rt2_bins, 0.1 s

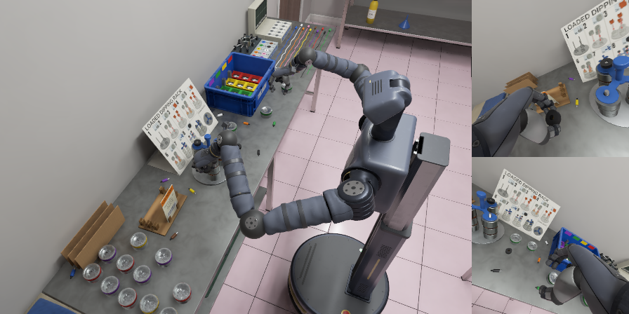R 521 -330 312, 1 9 -100, 100 -10 0, 42, tips 15 18 125, 24 75 126, 6 75 125, -10 40 66, -22 39 60. L 641 180 243, -1 -6 -100, -95 -32 3, 25, tips 16 -26 124, 24 -66 126, 6 -66 125, -10 -43 56, -22 -41 51. Base. Camera 116 939 1305, 31 -60 -74, -91 -42 -4

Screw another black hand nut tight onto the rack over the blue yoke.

0 128 128 128 128 128 128 143 128 128 128 128 128 128 128 128 128 128 128 128 128 128 128 136 111 128 128 129 135 229 128 128 128 128 128 128 128 128 128 128 128 128 128 128 128 128 128 128
